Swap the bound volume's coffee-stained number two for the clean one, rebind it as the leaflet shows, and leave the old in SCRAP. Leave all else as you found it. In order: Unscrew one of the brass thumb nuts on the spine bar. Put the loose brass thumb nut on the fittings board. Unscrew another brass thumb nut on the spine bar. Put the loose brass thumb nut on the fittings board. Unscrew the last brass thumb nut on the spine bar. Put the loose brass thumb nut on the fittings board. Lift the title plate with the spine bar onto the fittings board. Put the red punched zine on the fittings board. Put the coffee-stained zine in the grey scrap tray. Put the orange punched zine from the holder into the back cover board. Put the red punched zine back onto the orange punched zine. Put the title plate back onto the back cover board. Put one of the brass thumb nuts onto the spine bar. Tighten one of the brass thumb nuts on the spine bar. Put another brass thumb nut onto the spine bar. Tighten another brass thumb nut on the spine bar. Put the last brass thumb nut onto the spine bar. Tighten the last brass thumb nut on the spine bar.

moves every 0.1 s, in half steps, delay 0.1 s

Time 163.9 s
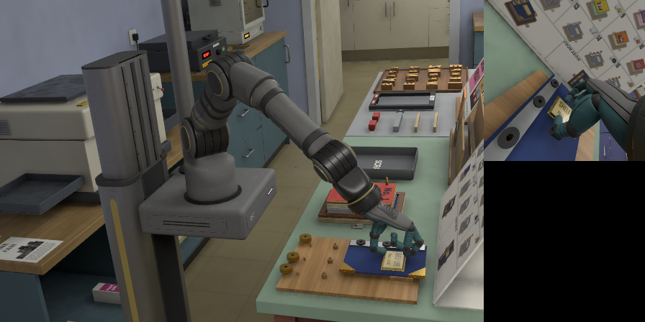C519 R560640496498600499595502468020t514517592i514559592m505538553e490561558

Rt499491501i499510501m500500505
Rt499494501m500500505
Rm500500505
Rt500499500m500499504
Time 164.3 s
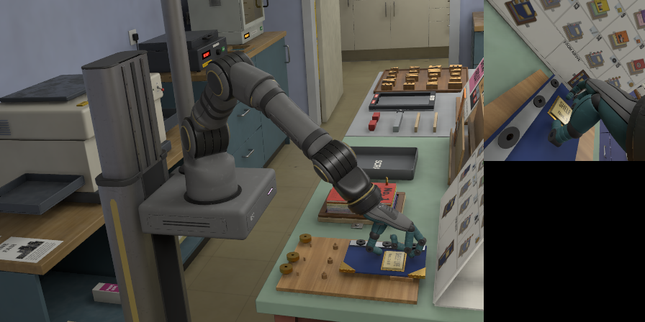C519 R560640496498600499595502468032t513509592i513569593m505537557e490561558

R500488504500498498500m500499504
R500470508500492496500
R499444526496478496500
R496420550488456497500
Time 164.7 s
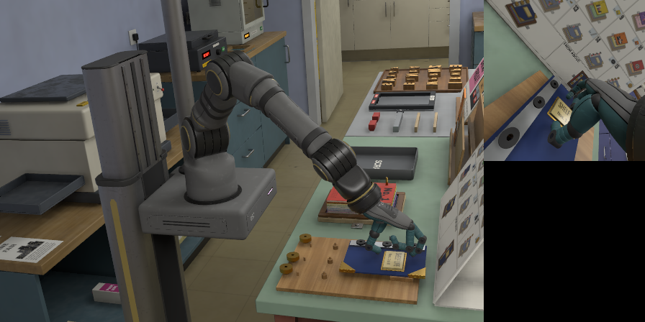C519 R560639497499600499595501469033t513508592i513570593m505536562e489560558

R495410578484436497500
R492414600482420497500
R491436618486412497500
R490460630492408500500
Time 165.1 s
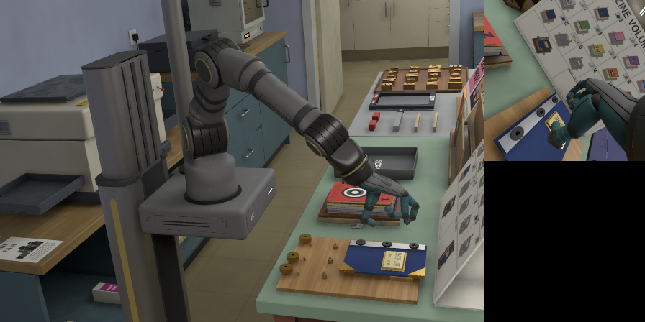C519 R559627506502600492600498497033t513508592i513570593m505536562e483553563

R492482640496406500500
R492494644500406500500
R490498644502406500500
R490500644502406500500
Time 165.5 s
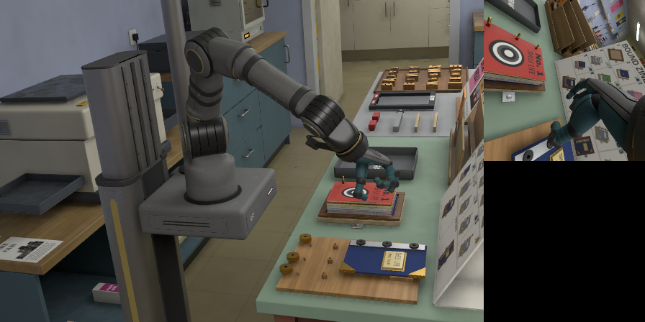C519 R558622527507599489589499545033t513508592i513570593m505536562e479549568

R490500640502408500500
R492500634502412500500
R493506612502422502500
R494514582502438502500
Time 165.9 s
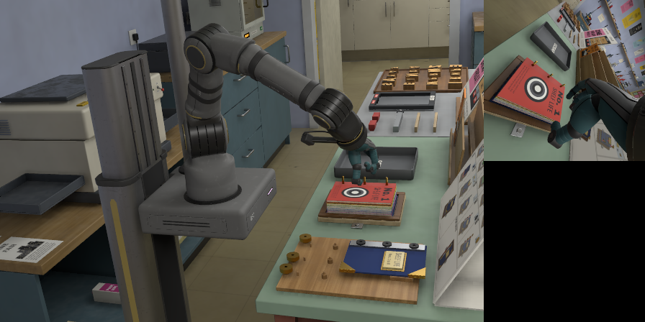C519 R556622549512599494558499582033t513508592i513570593m505536562e479547571

R496518548502456502500
hold
R500506508
hold
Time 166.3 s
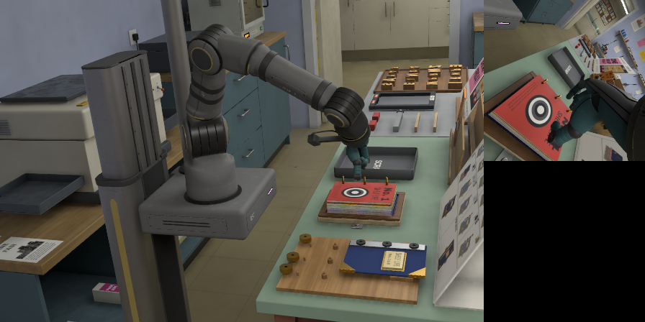C519 R556624559512599498532498595033t513508592i513570593m505536562e481548570

hold
R500500500
hold
Rt500500501i500502501m500500501
Rt501493506i500512503m499504511
Rt501481508i501523502m498523530
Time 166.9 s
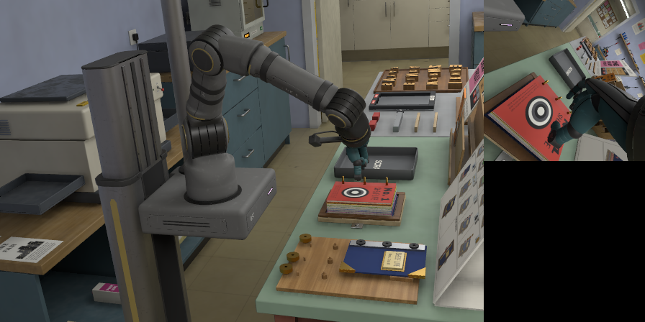C519 R556624560512599498531498595034t513507593i513571594m505536563e482548570

Rt501471503i504531498m498555532
Rt499469492i505526494m499567517
Ri504518494m500550501
Rm500528492
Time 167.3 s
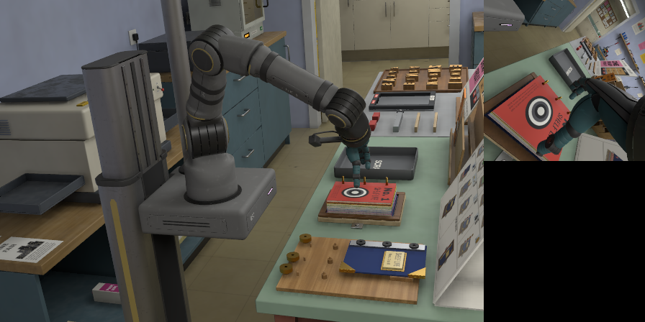C519 R556624560512599498531498595081t513478597i517604592m503593597e482548570

Rm500511495
Rt500497497
R500508500t500503503i500497503m500499502e496504492
R500524498t500503503i500497502m500499501
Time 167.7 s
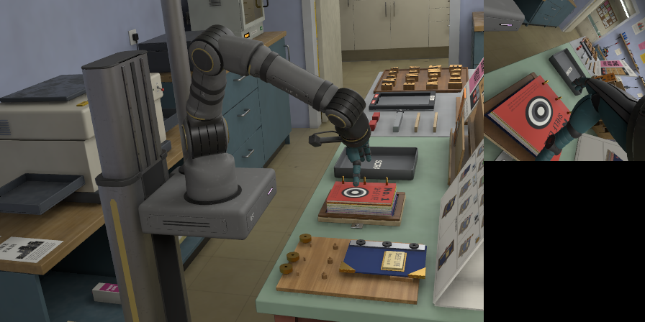C519 R556624560512599498531498595081t513469590i518610590m503610591e482548570

R498540498t500501501i500497502m500499501
R498548498t500501500i500497502
R498548498t500502501i500496503m500498501
R498542500t500502501i500499500m500499501
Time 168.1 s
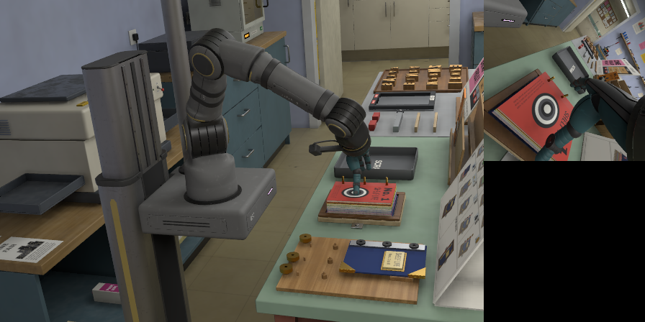C519 R555630560512599498531498595081t513472592i518606593m503609592e482550567

R500532500t500502501i500498501m500498501
R500518500t500500501i500501500m500499502
Rt500499500i500500501m501500500
Rt500503502i500497502m500499501
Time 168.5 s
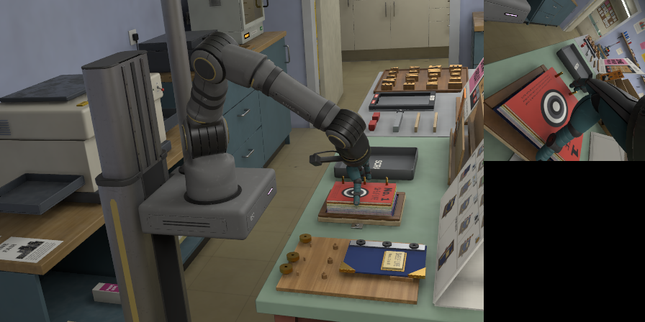C519 R555635560512599498531498595081t513474593i518605594m503607594e483552565

Rt501500500i500499500
Rt501500500i500501499
Rt500499499i500502499m500499501
Rt500504503i500496503m500495504
hold
Ri500495504m500495504
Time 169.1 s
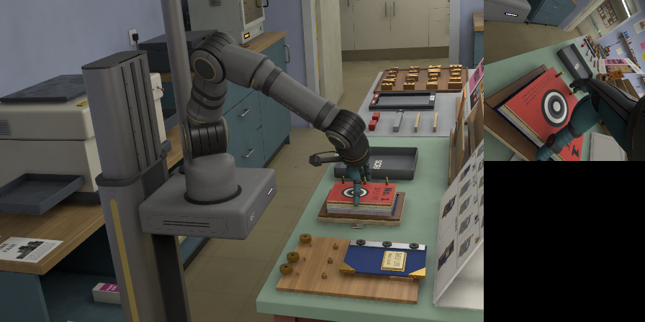C519 R555635560512599498531498595081t513474594i518604595m503605595e483552565

Ri500496503m500495503
Rt500501501i500495503m500495503
Rt500502501i500499500m500495503
Rm500495503
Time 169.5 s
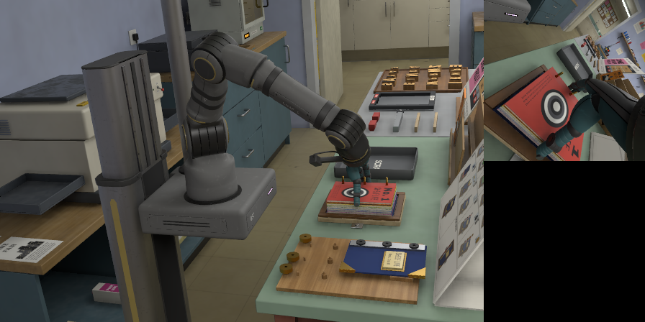C519 R555635560512599498531498595081t513478597i518599599m503598600e483552565

Rt500501500i500497502m500499500
Rt500504502i500494503m500498500
Rt500504502
Rt500506503i500493503m500496501
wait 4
R500500500
hold
hold
R502496500
R502490502
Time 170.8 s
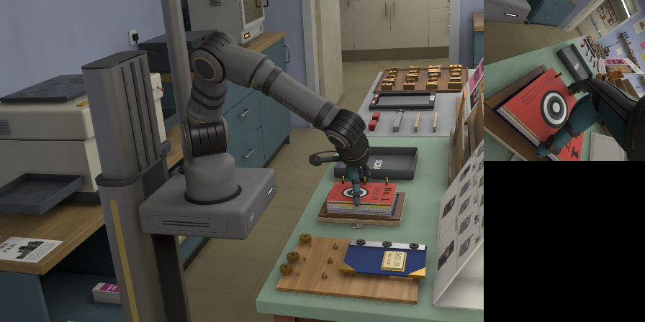C519 R555635560512599498531498595081t513480598i517597600m503597601e483552565

R502484502
R500480500
R500478500
R500476500
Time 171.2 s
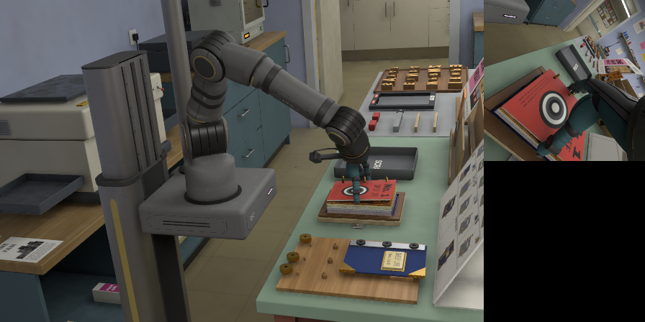C519 R555633560512599498531498595081t513479598i518597600m503597601e482551566

R500474500
R500472500
R500470498
R502470498
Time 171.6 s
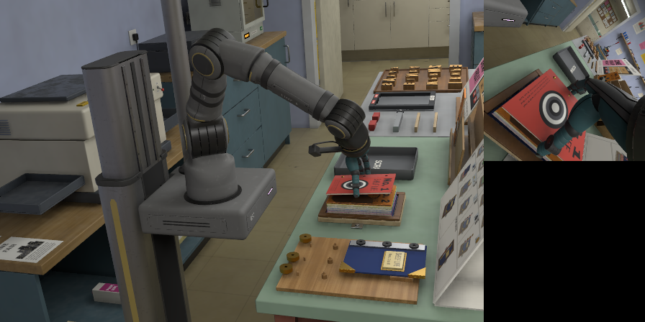C519 R555629560512599498531498595081t513479598i518597600m503597601e482550568

R500476500
hold
hold
hold
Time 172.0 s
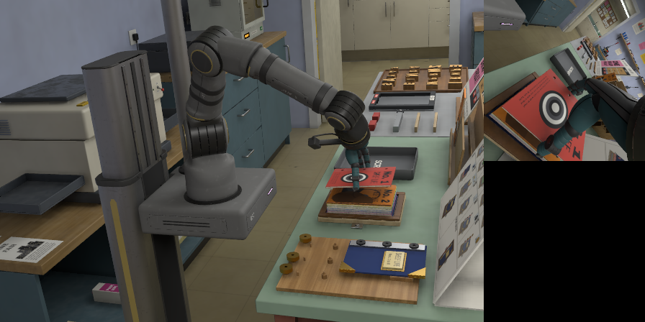C519 R555625560512599498531498595081t513479598i518597600m503597601e481549569

hold
R489500480
R474498457
R453498424500500502500
R436498401
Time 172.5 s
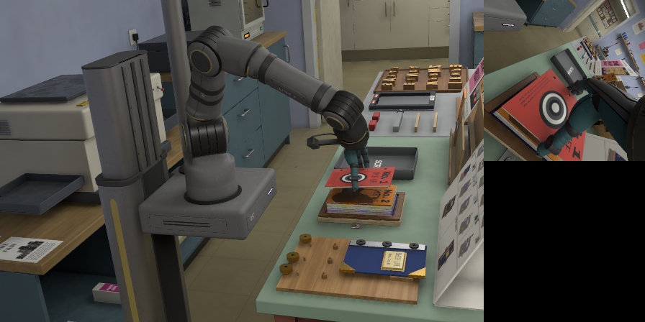C519 R554625558512599498531498595081t513479598i518597600m503597601e481549569

R425500387502500504500
R421500379502500504500
R419500376502500506500
R419498376
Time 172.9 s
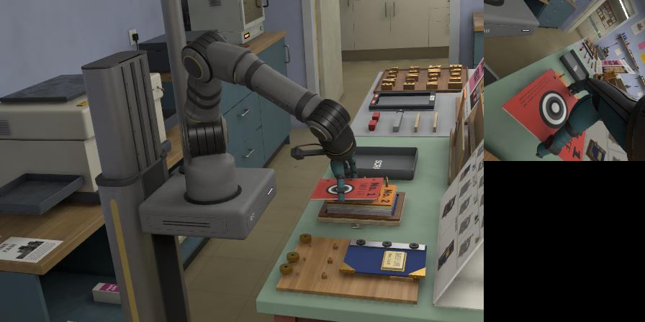C519 R543625542511599499531498595081t513479598i518597600m503597601e478551564

R419498376500500506500
R419498378
R419500378500500506500
R419502380
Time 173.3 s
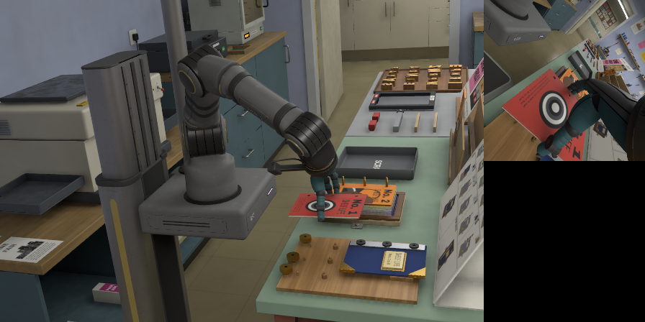C519 R531624523508600499531498595081t513479598i518597600m503597601e475558556

R427508389502500504500
R436520403502500504500
R455538432
R474556459
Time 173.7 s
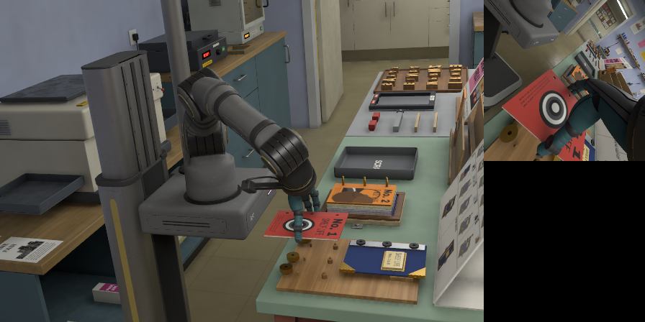C519 R519625505507600500531498595081t513479598i518597600m503597601e475568547

R489566482
R496568492
R500556498
R500540500
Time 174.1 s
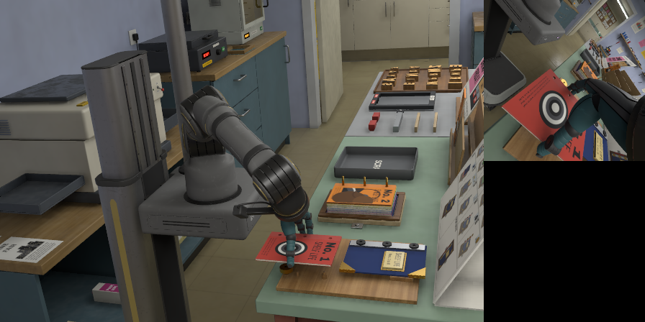C519 R515634499505600501531498595081t513479598i518597600m503597601e476575543

R502522502t499506502i500495502
hold
hold
hold
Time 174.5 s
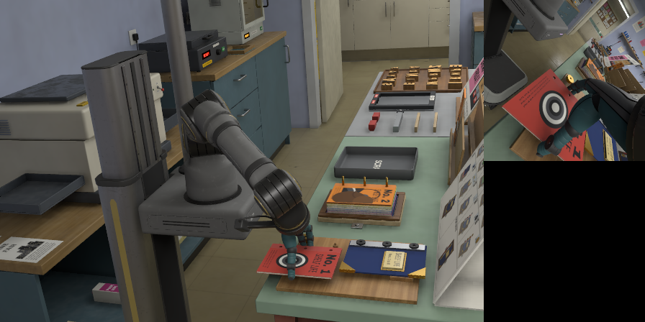C519 R515640499505600500531498595081t513480598i518597600m503597601e476577543

hold
R500500500t499503502i500495502m500497501
Rt500501501i500498501m500499501
Rt500500499i500501500m500501500
Rt500500499i500502499m500502499
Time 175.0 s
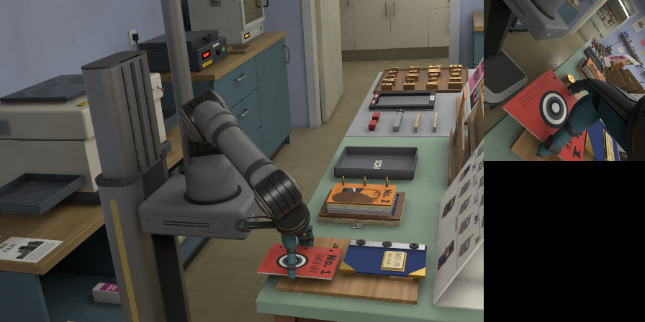C519 R515640499505600500531498595081t512479598i518597600m503598601e476577543

Rt500499499i500502499m500502498
Rt498497499i500502498m500502498
Rt499494496i500506495m500506495
Rt500495496
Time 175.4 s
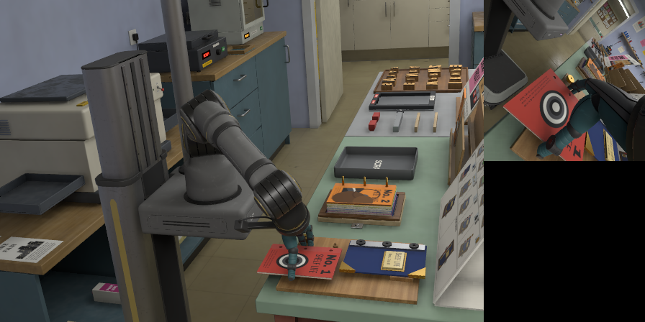C519 R515640499505600500531498595081t512478597i518600598m503600599e476577543

Rt501497497i500504497
hold
R502496500
R504478504500500504500
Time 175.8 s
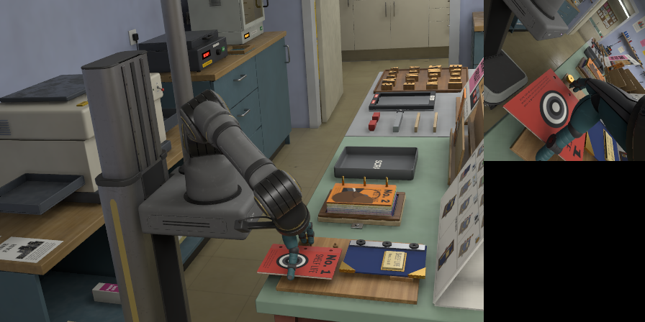C519 R515640499505600500531498595081t513473593i518605594m503605595e476577543

R509458512498500508500
R521430531498500500500
R534414551496500492500
R549412574497500484500
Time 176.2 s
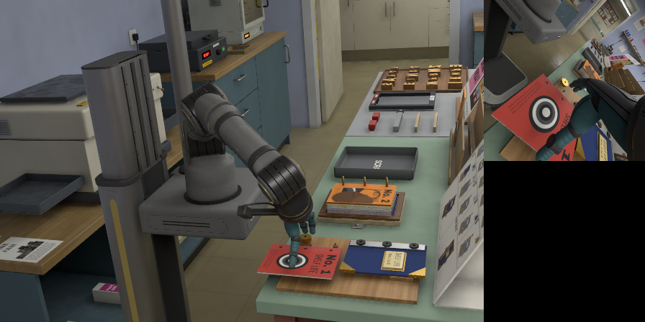C519 R517633502504600499531499595081t513473593i518605594m503605595e476574544

R558426593497500484500
R569452607
R575474613
R579490619
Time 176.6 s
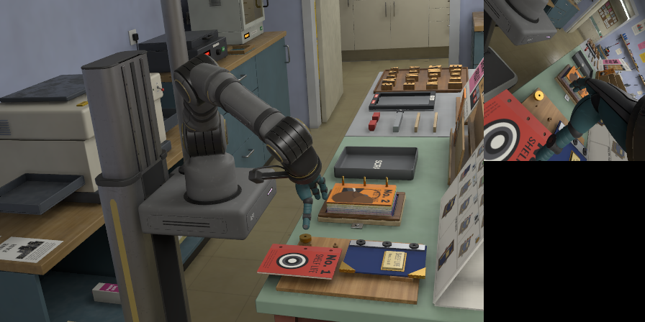C519 R526622516512599497531499595081t513473593i518605594m503605595e474560553

R581498620
R581500620
R581500620
R579500619
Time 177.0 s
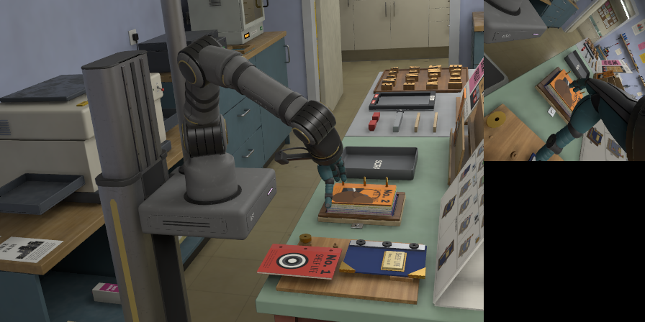C519 R539622534512599497531499595081t513473593i518605594m503605595e476553562

R579498617
R573500611
R566502599
R547512570
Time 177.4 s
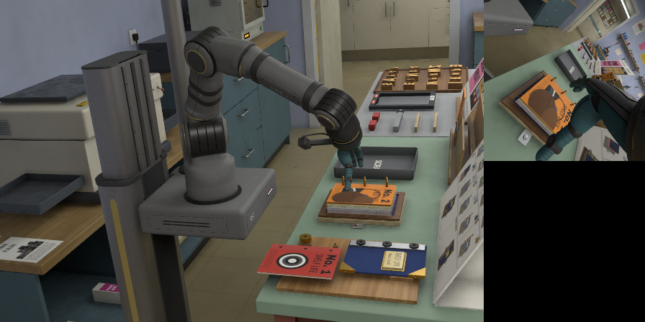C519 R551622552512599497531499595081t513473593i518605594m503605595e479549568

R528522543
R513520519
R506514506
R502506502
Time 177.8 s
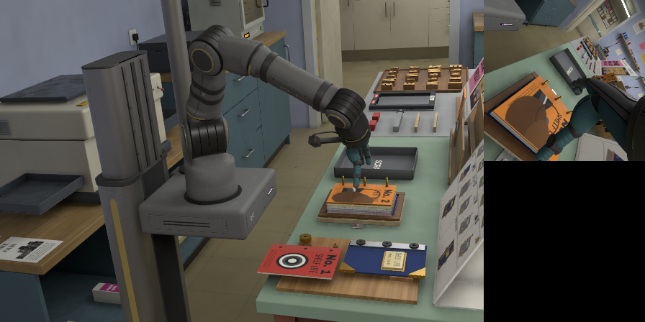C519 R556624560512599498531499595081t513473593i518605594m503605595e482549570

hold
hold
hold
R500516498
R498532496
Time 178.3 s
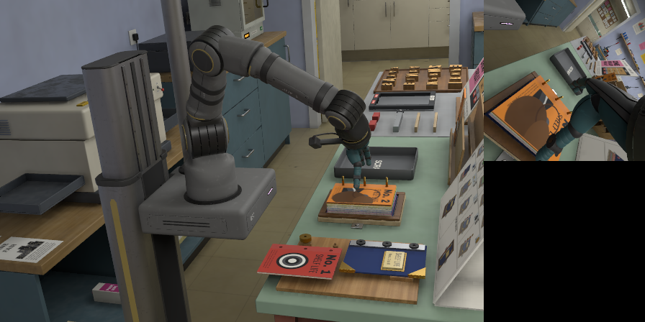C519 R556625560512599498531498595081t513473593i518605594m503605595e482549570

R496546496500502500500
R496550494
R498546498
R498538498
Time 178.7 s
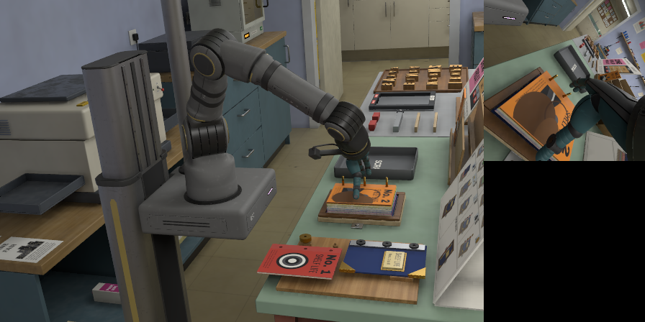C519 R555632559512599498532498595081t513473593i518605594m503605595e482550567

R500524500
hold
hold
hold
